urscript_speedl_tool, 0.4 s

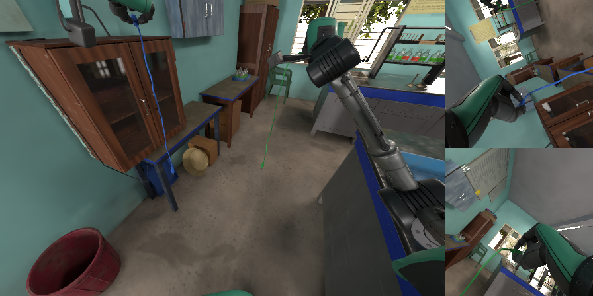R 249 53 522, 28 47 84, 9 -88 46, 1, tips 14 35 124, 18 56 125, 7 45 63, -11 43 56, -22 42 51. L -207 -13 466, -44 34 83, -88 0 -47, 1, tips 15 -35 124, 16 -58 125, 7 -45 64, -10 -42 57, -22 -42 52. Base. Head -8 38. Camera 558, 0 63 77, 100 0 0

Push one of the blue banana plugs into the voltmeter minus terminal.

speedl(in_tool([0.000, 0.000, 0.000, 0.00, 0.00, 0.00]), a=5) # right
rq_move(254) # right
set_thumb([0.002, 0.002, 0.000]) # right
set_index([0.000, 0.000, 0.000]) # right
set_middle([0.000, 0.000, 0.000]) # right
set_ring([0.000, 0.000, 0.000]) # right
set_little([0.000, 0.000, 0.000]) # right
speedl(in_tool([0.000, 0.000, 0.000, 0.00, 0.00, 0.00]), a=5) # left
rq_move(255) # left
set_thumb([0.000, 0.000, 0.000]) # left
set_index([0.000, 0.000, 0.000]) # left
set_middle([0.000, 0.000, 0.000]) # left
set_ring([0.000, 0.000, 0.000]) # left
set_little([0.000, 0.000, 0.000]) # left
set_base([0.022, 0.001, -0.036])
set_head([0.00, 0.00])
